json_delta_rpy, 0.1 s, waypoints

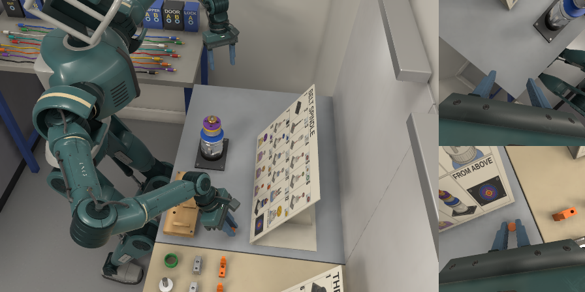R 487 -303 33, 49 -8 -87, -15 -99 1, 17. L 386 258 181, 13 -22 -97, -87 -50 0, 66. Base. Camera 517 -911 1103, -8 65 -76, 99 13 1

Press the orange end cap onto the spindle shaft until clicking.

{"right": {"position": {"x": -4.6, "y": 15.9, "z": 14.1}, "rotation": {"roll": 0.2, "pitch": 0.3, "yaw": -0.4}, "grip": 0.08}, "left": {"position": {"x": -0.1, "y": -0.4, "z": -0.2}, "rotation": {"roll": 0.0, "pitch": 0.0, "yaw": 0.5}}, "base": {"forward": -0.5, "left": -0.1, "turn_left": 0.0}}
